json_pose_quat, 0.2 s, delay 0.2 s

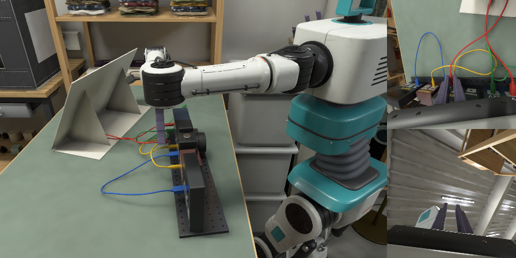R 284 -131 406, 16 36 92, 62 69 -38, 26. L 308 472 80, -37 17 -91, 83 -38 -41, 11. Base. Camera -362 783 549, 73 -47 -51, -54 -84 1
{"right": {"position": [0.284, -0.131, 0.406], "rotation": [0.920, -0.200, 0.011, -0.338], "gripper": 0.026}, "left": {"position": [0.308, 0.472, 0.080], "rotation": [0.175, -0.824, -0.527, 0.113], "gripper": 0.011}, "base": [0.000, 0.000, 0.000]}

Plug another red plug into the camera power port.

{"right": {"position": [0.285, -0.131, 0.406]}, "left": {"position": [0.323, 0.458, 0.071], "rotation": [0.176, -0.824, -0.527, 0.113], "gripper": 0.000}}
